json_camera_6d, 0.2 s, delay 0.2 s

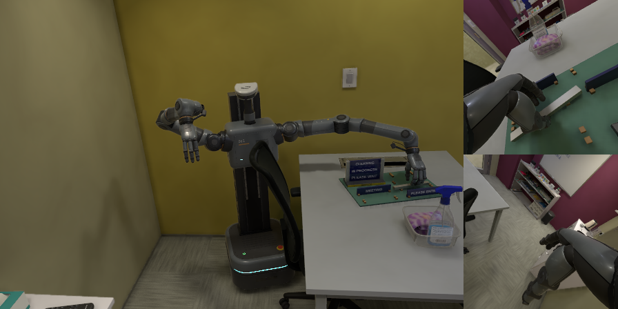R -168 -3 1616, 9 92 39, 13 38 -92, 96, tips 17 -13 122, 29 106 123, 6 107 125, -18 107 121. L 913 132 1831, -4 93 38, -16 -38 91, 33, tips 17 -22 124, 26 -72 125, 6 -72 125, -15 -72 121. Base. Camera 1722, -9 -92 -39
{"right": {"position": [-0.168, -0.003, 1.616], "rotation": [0.986, -0.139, 0.087, 0.134, 0.377, -0.917], "gripper": 0.096, "thumb": [0.017, -0.013, 0.122], "index": [0.029, 0.106, 0.123], "middle": [0.006, 0.107, 0.125], "ring": [-0.018, 0.107, 0.121]}, "left": {"position": [0.913, 0.132, 1.831], "rotation": [-0.987, 0.026, -0.159, -0.157, -0.378, 0.913], "gripper": 0.033, "thumb": [0.017, -0.022, 0.124], "index": [0.026, -0.072, 0.125], "middle": [0.006, -0.072, 0.125], "ring": [-0.015, -0.072, 0.121]}, "base": [0.000, 0.000, 0.000]}

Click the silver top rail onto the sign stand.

{"right": {"position": [-0.168, -0.003, 1.615], "rotation": [0.986, -0.139, 0.087, 0.134, 0.377, -0.917], "gripper": 0.096, "thumb": [0.017, -0.013, 0.122], "index": [0.029, 0.106, 0.124], "middle": [0.006, 0.107, 0.125], "ring": [-0.018, 0.107, 0.121]}, "left": {"position": [0.915, 0.151, 1.839], "rotation": [-0.987, 0.025, -0.159, -0.157, -0.377, 0.913], "gripper": 0.016, "thumb": [0.017, -0.029, 0.124], "index": [0.024, -0.061, 0.125], "middle": [0.006, -0.062, 0.125], "ring": [-0.014, -0.063, 0.121]}, "base": [0.000, 0.000, 0.000]}
